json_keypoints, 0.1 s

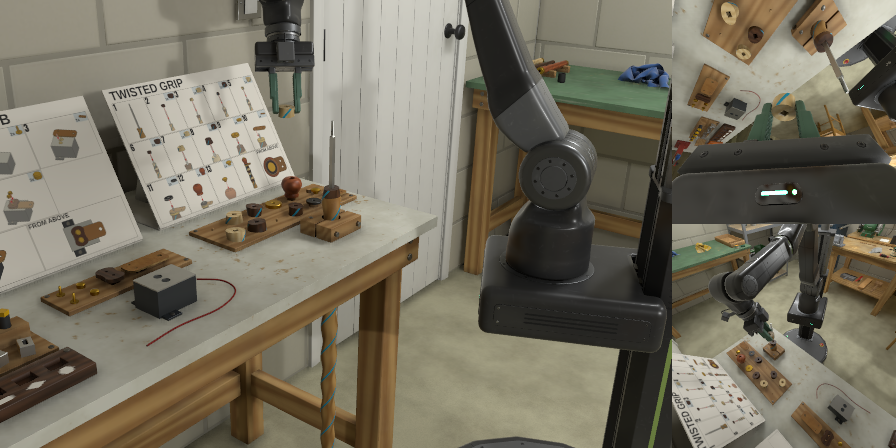R 568 -75 258, -16 40 -90, -93 -37 0, 30. Base. Camera 169 1306 600, 20 -91 -37, -98 -22 2
{"arm": {"points": [586.3, -122.9, 366.9, 590.9, -66.1, 258.4, 544.4, -84.5, 258.3]}, "base": [0.0, 0.0, 0.000]}

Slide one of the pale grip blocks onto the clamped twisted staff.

{"arm": {"points": [539.7, -139.2, 367.6, 529.5, -88.8, 258.7, 510.9, -96.4, 258.8]}, "base": [0.0, -0.1, 0.000]}
